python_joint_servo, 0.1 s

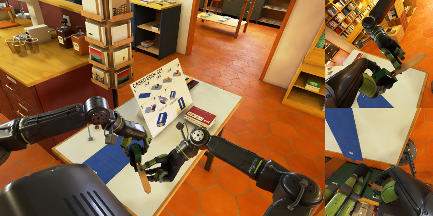R joints 91 50 -97 98 143 -68 104, 403 -61 184, -38 92 1, -6 -1 -100, 15, tips 16 31 124, 24 59 125, 7 61 125, -10 43 56, -22 41 51. L joints 94 27 -80 97 95 -64 3, 468 -28 205, -1 -1 -100, -37 93 -1, 33, tips 15 -21 124, 24 -69 126, 6 -68 125, -10 -43 56, -22 -42 51. Torso joints 377. Base. Camera -18 -88 778, 79 -3 -61, 1 -100 7
right.servo_j([1.594, 0.868, -1.685, 1.716, 2.495, -1.184, 1.810])
right.gripper.move(0.015)
right.move_thumb(0.016, 0.031, 0.124)
right.move_index(0.024, 0.059, 0.125)
right.move_middle(0.007, 0.061, 0.125)
right.move_ring(-0.010, 0.043, 0.056)
right.move_little(-0.022, 0.041, 0.051)
left.servo_j([1.646, 0.465, -1.395, 1.685, 1.651, -1.114, 0.047])
left.gripper.move(0.033)
left.move_thumb(0.015, -0.021, 0.124)
left.move_index(0.024, -0.069, 0.126)
left.move_middle(0.006, -0.068, 0.125)
left.move_ring(-0.010, -0.043, 0.056)
left.move_little(-0.022, -0.042, 0.051)
torso.move(0.377)
base.move(0.000, 0.000, 0.000)

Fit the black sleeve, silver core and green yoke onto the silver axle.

right.servo_j([1.594, 0.867, -1.685, 1.716, 2.495, -1.185, 1.811])
right.gripper.move(0.000)
right.move_thumb(0.021, 0.060, 0.112)
right.move_index(0.021, 0.045, 0.120)
right.move_middle(0.005, 0.046, 0.118)
right.move_little(-0.021, 0.041, 0.051)
left.servo_j([1.647, 0.465, -1.394, 1.686, 1.651, -1.114, 0.048])
left.gripper.move(0.018)
left.move_thumb(0.018, -0.054, 0.114)
left.move_index(0.022, -0.051, 0.121)
left.move_middle(0.006, -0.054, 0.119)
left.move_little(-0.021, -0.042, 0.051)
base.move(0.028, 0.050, -0.041)
